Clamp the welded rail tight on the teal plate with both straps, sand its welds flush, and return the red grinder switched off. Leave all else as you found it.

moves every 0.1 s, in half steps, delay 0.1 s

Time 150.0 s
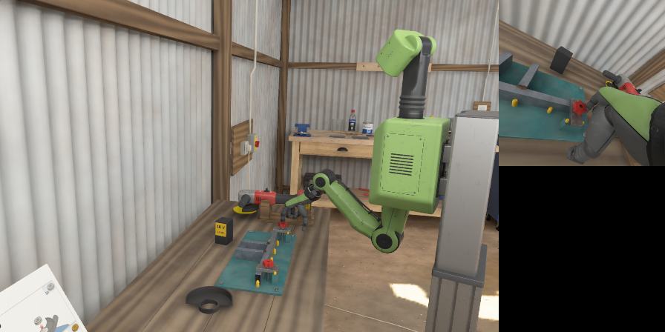C512 R550631606500600500420499559048t514506624i513594624m506544574r490540566e623623563

R500500466498488499500t501500500i503491501
R484500469498486499500i504494501
R471502478500486500500i504499500
R463502492500488500500i503503500
R464502508i502506500
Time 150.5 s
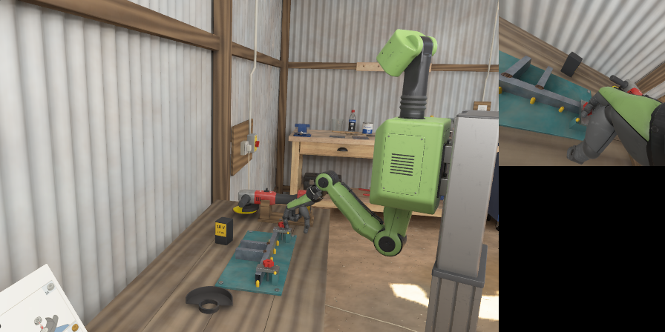C512 R548630600499600500414499552042t515506624i516580625m506544574r490540566e621623558

R471502521498500499500i500509500
R482502529498508499500i500510500
R496500534500512500500i498512500
R512500533500514500500i495512499
R526502527500516500500i494505499
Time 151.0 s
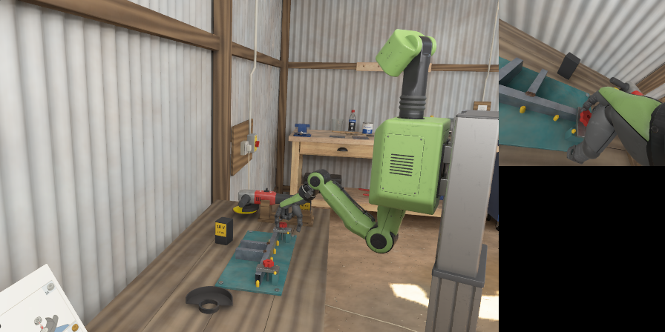C512 R543630605500600500416500555047t515506624i520592626m506544574r490540566e616623562

R536500510500512500500i495499499
R535498493i497495500
R526500480500500500500i499494501
R515500472500492500500i500493501
R499500468500488500500i502491501
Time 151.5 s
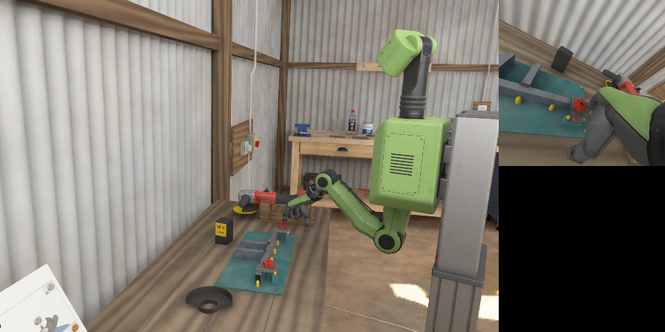C512 R550630605500600500420500559049t515506624i511595624m506544574r490540566e623623563

R484502469500486500500i503492501
R469502477500484500500i503497501
R461502489499488497500i503502501
R462502507498494499500i502506500
R470502523500500500500i501509500
